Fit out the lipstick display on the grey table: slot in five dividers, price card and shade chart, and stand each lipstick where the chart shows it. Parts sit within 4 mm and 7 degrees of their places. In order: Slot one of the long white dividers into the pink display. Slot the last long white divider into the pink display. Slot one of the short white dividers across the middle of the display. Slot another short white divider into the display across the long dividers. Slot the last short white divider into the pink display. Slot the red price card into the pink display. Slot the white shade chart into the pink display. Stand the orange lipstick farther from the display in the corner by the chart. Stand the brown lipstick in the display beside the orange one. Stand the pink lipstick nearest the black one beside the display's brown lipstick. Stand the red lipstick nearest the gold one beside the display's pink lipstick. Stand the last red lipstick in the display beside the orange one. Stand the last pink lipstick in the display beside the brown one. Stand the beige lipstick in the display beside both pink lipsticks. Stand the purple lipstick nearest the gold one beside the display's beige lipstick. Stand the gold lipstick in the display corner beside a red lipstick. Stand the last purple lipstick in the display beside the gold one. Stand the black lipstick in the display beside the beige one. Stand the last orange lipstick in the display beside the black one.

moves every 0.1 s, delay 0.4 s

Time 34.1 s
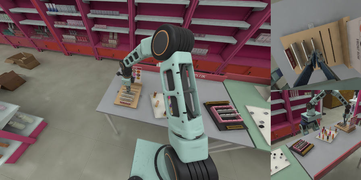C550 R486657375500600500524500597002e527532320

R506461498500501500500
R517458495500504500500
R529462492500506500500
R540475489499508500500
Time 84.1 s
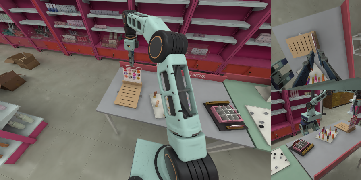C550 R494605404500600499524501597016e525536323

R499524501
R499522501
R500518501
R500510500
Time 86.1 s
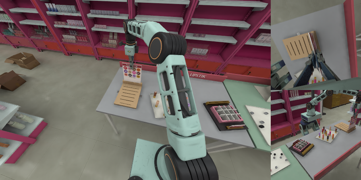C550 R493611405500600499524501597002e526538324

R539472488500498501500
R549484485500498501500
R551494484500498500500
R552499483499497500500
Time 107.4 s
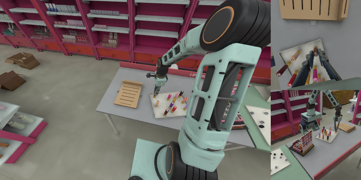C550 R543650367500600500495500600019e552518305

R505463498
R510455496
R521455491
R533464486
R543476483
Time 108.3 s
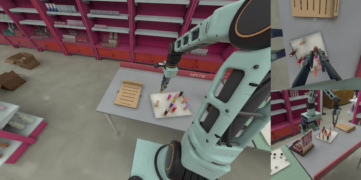C550 R557624362500600501495499600019e553508287

R551499480
R551500479
R551500479
R551500479
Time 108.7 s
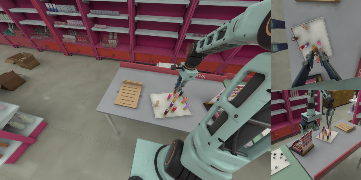C550 R576623353499600501495499600019e556507282

R551500479
R550499479
R551499479
R553499482
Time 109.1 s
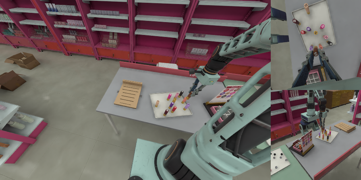C550 R599623344499600500495499600019e562507278

R553500486499500499500
R553500490
R553499494
R555499499
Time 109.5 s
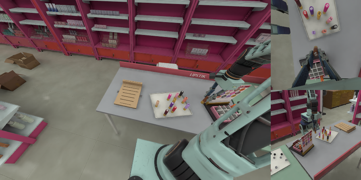C550 R624623334499600501495499600019e573510277

R554500504
R553503506
R551508506
R539515505
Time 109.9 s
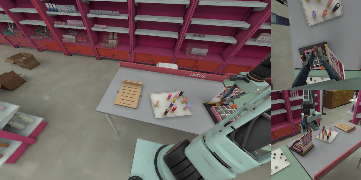C550 R645622331499600500495500600019e582516279

R525521503
R512518502
R504511501
R500505501
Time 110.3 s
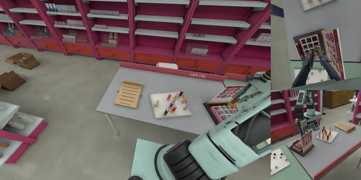C550 R668625333499600500495500600019e598530284

hold
hold
hold
R500506500
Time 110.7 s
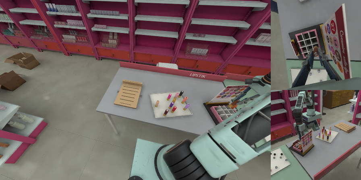C550 R673632334500600500495500600019e603537286

R500514500
R501523500
R501527500e503508506
R500525500
R499519500
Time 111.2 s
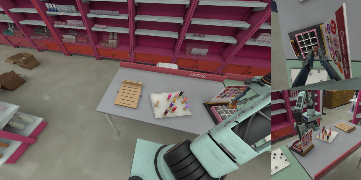C550 R672633334500600500495500600019e603537286

R499513500
R500508500500500500511
hold
hold
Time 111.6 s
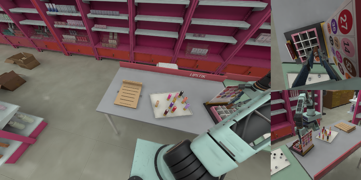C550 R673644334500600500495500600019e605541288

hold
hold
hold
R500490500
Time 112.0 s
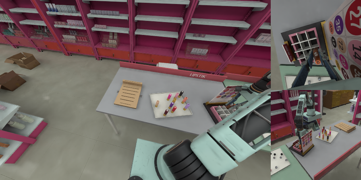C550 R672647334500600500495500600031e606542289

R498479500
R489470499
R476469497
R462480496
R451494494500500500500
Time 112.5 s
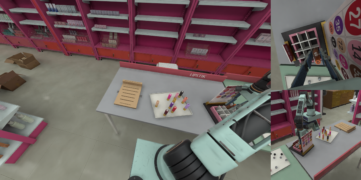C550 R672646334500600500495500600031e605542288

R447501495
R447501497
R447502503
R447502509
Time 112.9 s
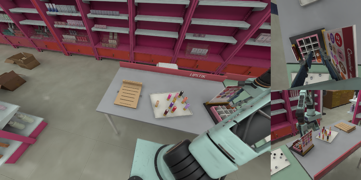C550 R663634333500600500495500600031e597530285

R449502516
R451502522
R453501527
R455501529500500501500
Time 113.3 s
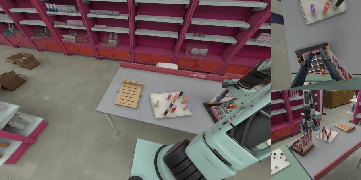C550 R639635332501600500495500600031e584518282

R456501531
R456501531
R456502531
R457503530
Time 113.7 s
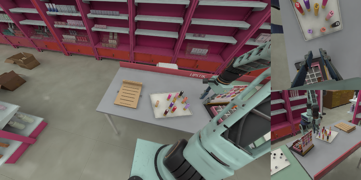C550 R615636343501600500495500600031e573514286

R465508525
R475513517
R487513509
R495509504
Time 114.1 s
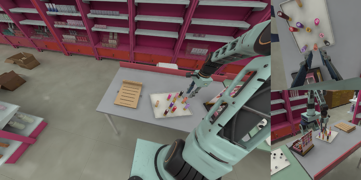C550 R598636355500600500495500600031e568514291

R499505501
hold
hold
hold
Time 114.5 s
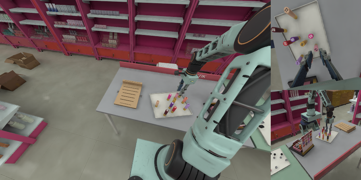C550 R586641363500600500495500600031e566517297

R501508500
R501516500
R500518500
R500516499
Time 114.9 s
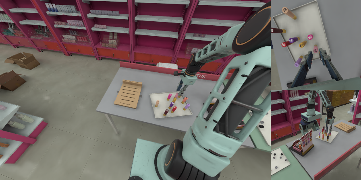C550 R586642363500600500495500600031e566517297

R500509500
hold
R500500500
R500500500500500500469
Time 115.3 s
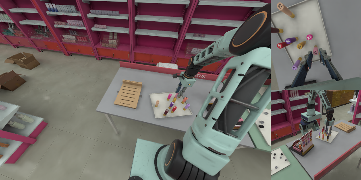C550 R586648363500600500495500600031e567519300

hold
hold
hold
hold
hold
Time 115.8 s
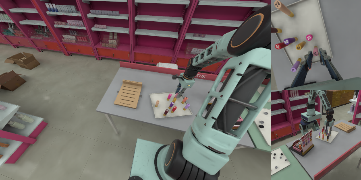C550 R586650363500600500495500600028e568520301

hold
hold
R500490500
R501477499
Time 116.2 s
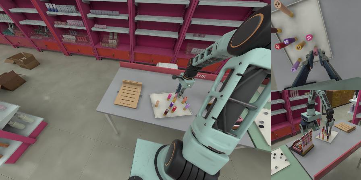C550 R586650363500600500495500600019e568520301

R504463497
R508455494
R518456487500500500500
R529463480
R537476475
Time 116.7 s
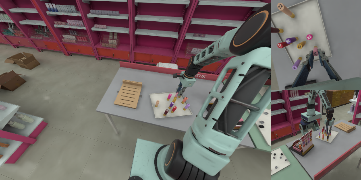C550 R587645363500600500495500600019e567518298

R542487471
R544495469
R545499469
R545500470
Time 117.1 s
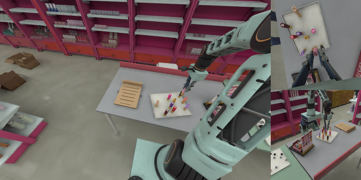C550 R596625356500600501495499600019e565511285

R545500471
R548499474e516506498
R550499480
R552499488
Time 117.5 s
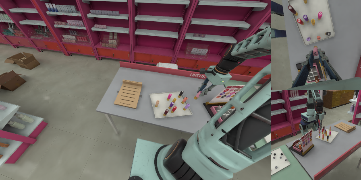C550 R613623344500600501495499600019e569510281

R553500495
R553503501
R551507505
R538515505500500499500
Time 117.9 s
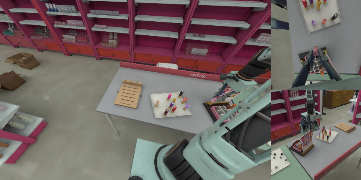C550 R637623332499600500495500600019e580515280

R524521503
R511518502
R503511501
R500505500
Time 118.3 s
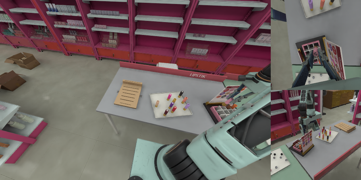C550 R659625333499600500495500600019e594527284

hold
hold
R499500500
R499501500
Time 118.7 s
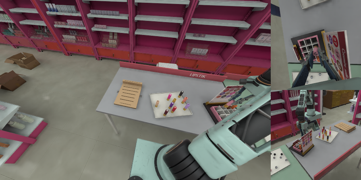C550 R664631334500600500495500600019e597530286

R500507500
R500514500
R500522500
R500526501
R500525500
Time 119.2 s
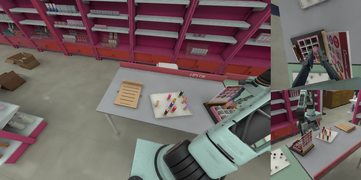C550 R664633334500600500495500600019e597530286

R500519500
R500512500
R500508500500500500511
hold
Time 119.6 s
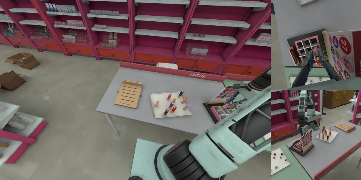C550 R664643334500600500495500600019e600534287

hold
hold
hold
hold
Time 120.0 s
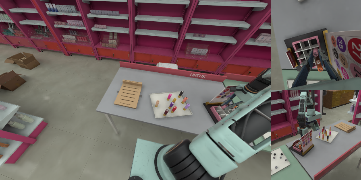C550 R664647334500600500495500600026e601535288

R500491500
R498480500
R490470499500502500500
R478468497500504500500
R464479495500506500500
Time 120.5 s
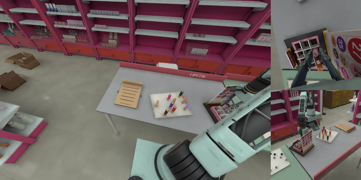C550 R664647334500600500495500600031e601535288

R453494494500508500500
R449501494500510501500
R448502495500510501500
R448502497500509501500
